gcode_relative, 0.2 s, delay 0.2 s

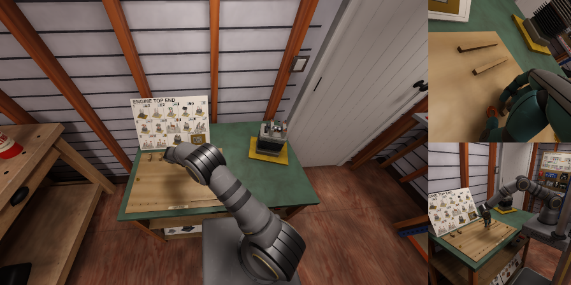R 463 213 14, 0 0 -100, 27 -96 0, 16, tips 14 19 90, 14 60 91, 5 36 62. Base. Camera 17 155 745, 65 -4 -76, -6 -100 0

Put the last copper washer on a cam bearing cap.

G91 G1 X-0.1 Y0.0 Z-1.1 A0.0 B0.0 C0.0 S15.9
M100 (thumb) 0.0 1.1 0.0
M100 (index) 0.0 -1.0 0.0
